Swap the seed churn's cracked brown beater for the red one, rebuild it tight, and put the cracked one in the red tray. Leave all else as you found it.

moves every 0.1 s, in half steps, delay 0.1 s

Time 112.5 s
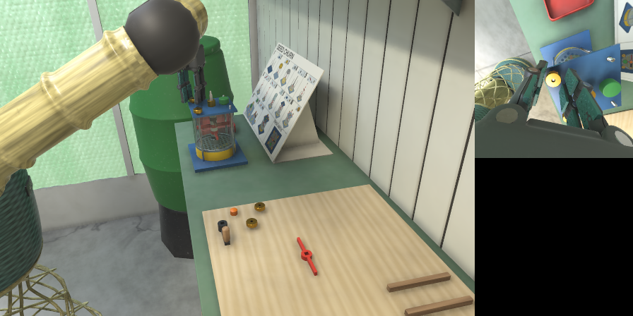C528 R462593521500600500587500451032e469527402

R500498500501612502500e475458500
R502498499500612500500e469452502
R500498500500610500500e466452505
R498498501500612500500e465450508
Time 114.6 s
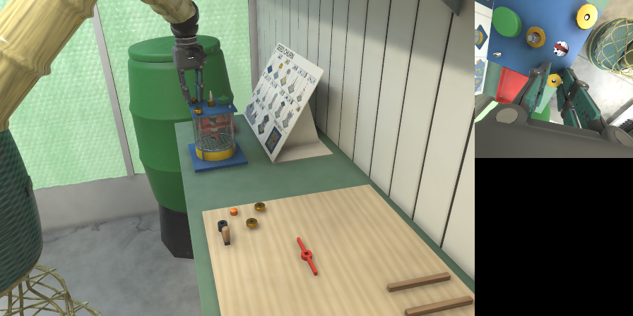C528 R462593521500600500416500446022e451502406

R500500500501388502500e551556481
R500500500501388502500e547556484
R500500500501386502500e544556487
R500500500500386500500e541554489
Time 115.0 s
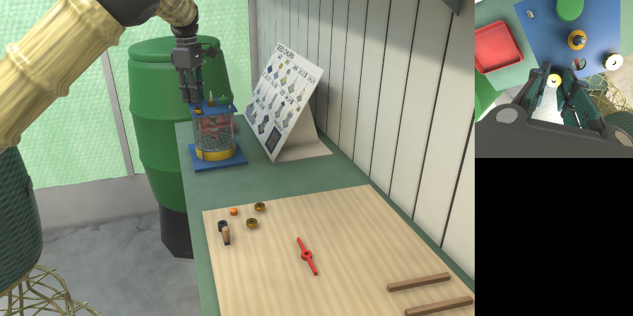C528 R462593522500600500473500404022e459511404

R499500498500388500500
R499500498500388500500e534550493
R499500498500388500500
R499500498501390502500e528550497
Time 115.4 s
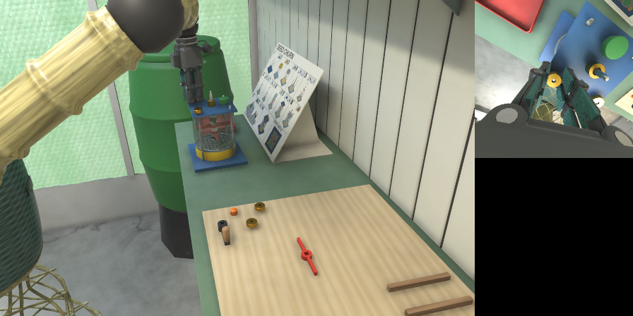C528 R462593522500600500554500416022e466521402

R499500498500392500500e527550498
R499500498500392500500
R499500498500394500500e521542499
R501502497500394500500
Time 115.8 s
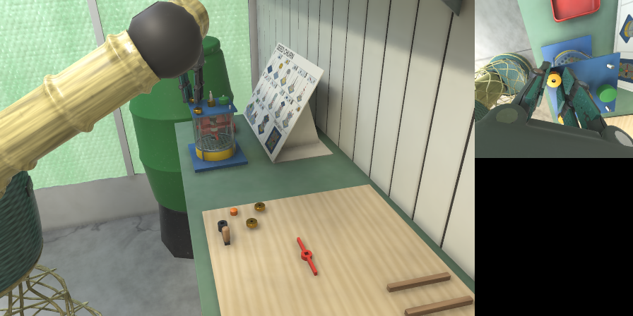C528 R462593522500600500598500481022e471531401

R501502497500394500500e518540503
R501502497500394500500e518542503
R501502497500392500500e515538501
R501502497500392500500e513536502
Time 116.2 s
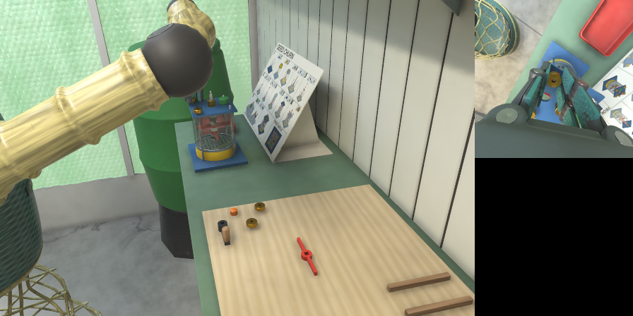C528 R462593522500600500582500557022e475539402

R501502497500394500500e511534503
R501502497500394500500e511532501
R501502497499392498500e509530503
R501502497499392498500e509532503
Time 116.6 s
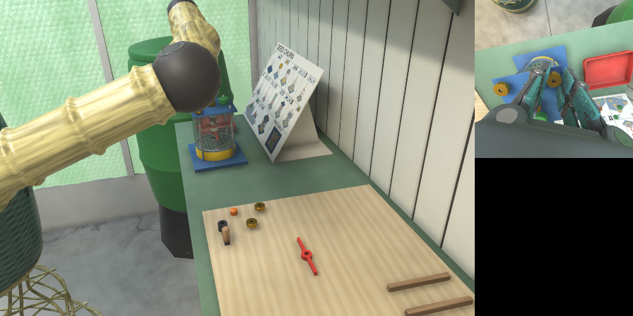C528 R462593522500600500517500599022e478546402

R501502497500394500500e509532503
R501502497500394500500e508528504
R501502497500394500500e508530504
R501502497500406500510
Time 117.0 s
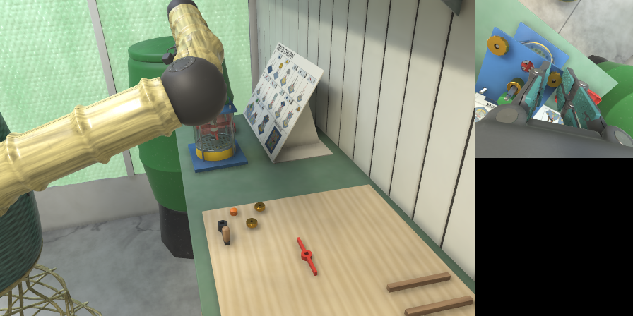C528 R462593522500600500433500575022e480554404

R502502499500446500500
R502502499500482500500
hold
R498500501500514500500e500502500
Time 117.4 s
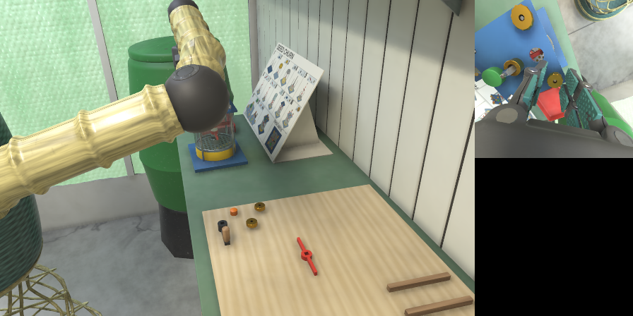C528 R462593521500600500412500548032e480555404

R498498501500554500500e497490499
R500498500500590500500e496480495
R500498500500604500500e494474496
R498500501500606500500e492472496
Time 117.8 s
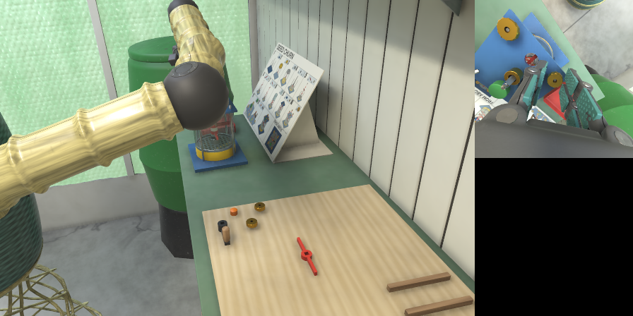C528 R462593521500600500435500576032e480553403

R500500500500608500500e492470494
R500498500500608500500e492470494
R500500500500606500500e491470497
R498498501500606500500e491470497
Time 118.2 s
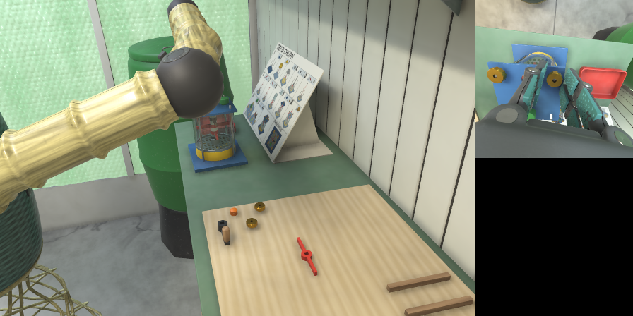C528 R462593521500600500519500598032e477545402

R498500501500606500500
R500498500500606500500e488466496
R500498500500608500500e488470496
R500500500500608500500
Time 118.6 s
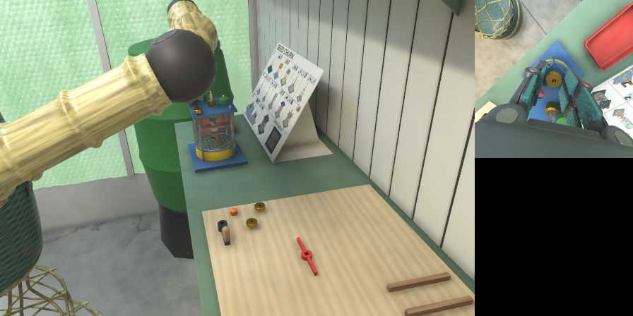C528 R462593522500600500577500564032e475540402

R498500501501606502500e484462497
R498498501500606500500e487468498
R500498500500606500500
R500500500500606500500e480460498
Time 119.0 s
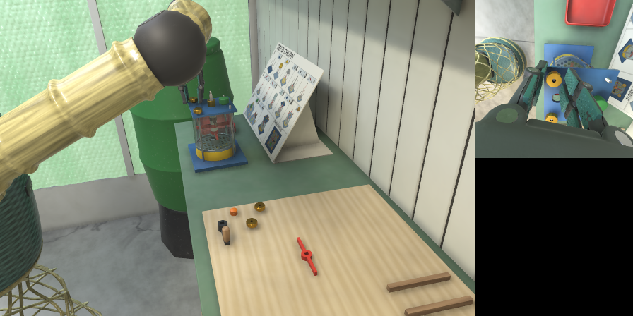C528 R462593521500600500599500489032e472532401

R498498501500606500500e478462499
R498498501500606500500e477460501
R500498500500608500500
R500498500500610500500e471454501
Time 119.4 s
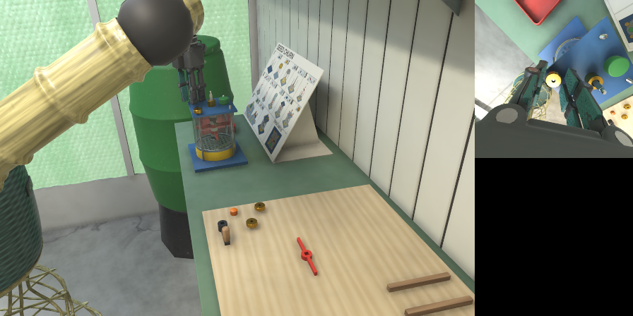C528 R462593522500600500562500421032e467523402

R500498500500612500500
R500500500501612502500e468454504
R498498501500612500500e466454507
R498500501500612500500
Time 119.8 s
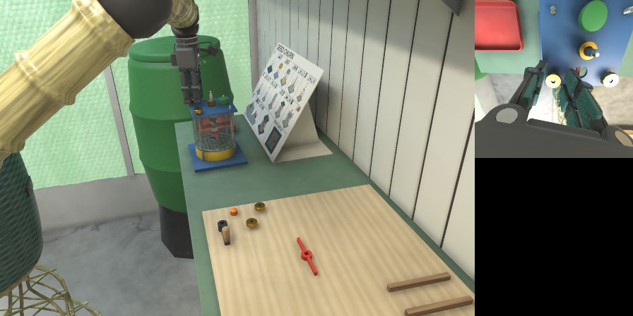C528 R462593522500600500484500401032e460513403

R500498500500612500500e454448513
R498498501500612500500e454452513
R500498500500594500500
R500500500500552500500
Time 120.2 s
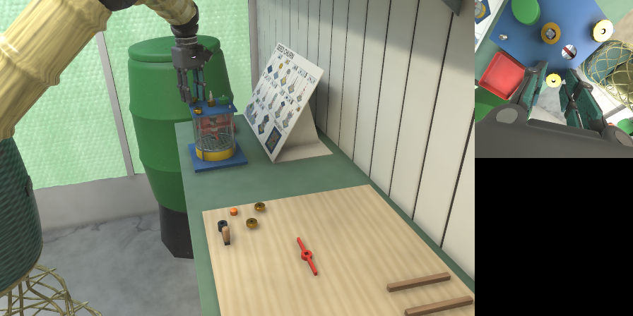C528 R462593522500600500416500446032e451502406

hold
hold
R502500499500498500485
hold
